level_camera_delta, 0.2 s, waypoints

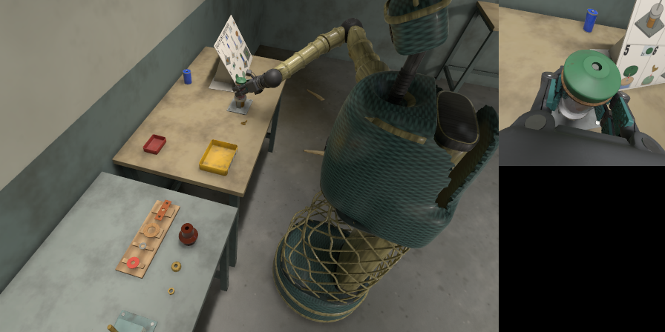R 0 908 1364, -66 59 46, 57 0 82, 55. Base. Camera 1014, 4 74 67, 100 -5 0

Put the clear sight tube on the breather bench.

R500470499500500500494 B500500500
